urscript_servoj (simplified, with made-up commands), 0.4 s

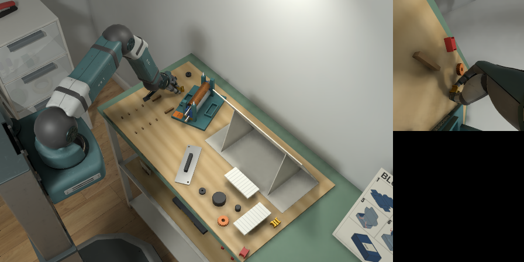R joints -31 76 85 -29 -48, 621 318 24, 52 -21 -83, 38 92 0, 8, tips 15 30 125, 16 62 126, 6 44 71. Torso joints 855. Base. Camera -35 -896 1467, 32 53 -78, 84 -55 -2
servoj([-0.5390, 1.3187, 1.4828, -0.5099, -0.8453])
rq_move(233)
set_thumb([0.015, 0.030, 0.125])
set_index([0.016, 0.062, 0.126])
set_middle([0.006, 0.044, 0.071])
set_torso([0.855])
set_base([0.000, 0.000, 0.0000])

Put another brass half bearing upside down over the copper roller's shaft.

servoj([-0.5504, 1.3741, 1.5256, -0.7689, -1.0801])
rq_move(255)
set_thumb([0.015, 0.033, 0.125])
set_index([0.015, 0.059, 0.125])
set_base([0.000, 0.000, 0.0004])
